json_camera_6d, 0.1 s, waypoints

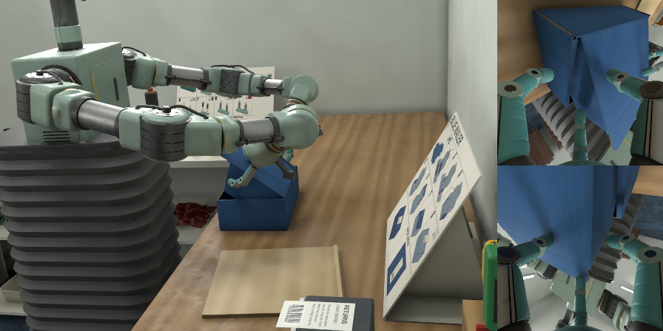R -32 -8 1402, -58 31 75, -74 17 -64, 82, tips 0 -49 147, 43 25 147, -42 25 147. L 66 -25 1621, -40 83 -38, 42 -21 -89, 81, tips 0 49 146, 42 -25 147, -42 -24 147. Base. Camera 583, -9 -95 -30
{"right": {"position": [-0.032, -0.008, 1.402], "rotation": [0.328, 0.935, -0.131, -0.745, 0.171, -0.645], "gripper": 0.082, "thumb": [0.000, -0.049, 0.147], "index": [0.043, 0.025, 0.147], "middle": [-0.042, 0.025, 0.147]}, "left": {"position": [0.066, -0.025, 1.621], "rotation": [0.814, 0.518, 0.262, 0.416, -0.205, -0.886], "gripper": 0.081, "thumb": [0.000, 0.049, 0.146], "index": [0.042, -0.025, 0.147], "middle": [-0.042, -0.024, 0.147]}, "base": [0.000, 0.000, 0.000]}

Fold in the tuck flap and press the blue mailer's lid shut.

{"right": {"position": [-0.033, -0.008, 1.402], "rotation": [0.331, 0.934, -0.136, -0.746, 0.171, -0.643], "gripper": 0.082, "thumb": [0.000, -0.049, 0.147], "index": [0.043, 0.025, 0.147], "middle": [-0.041, 0.025, 0.147]}, "left": {"position": [0.066, -0.025, 1.621], "rotation": [0.815, 0.508, 0.280, 0.429, -0.204, -0.880], "gripper": 0.082, "thumb": [0.000, 0.049, 0.147], "index": [0.043, -0.025, 0.146], "middle": [-0.041, -0.024, 0.147]}, "base": [0.000, 0.000, 0.000]}
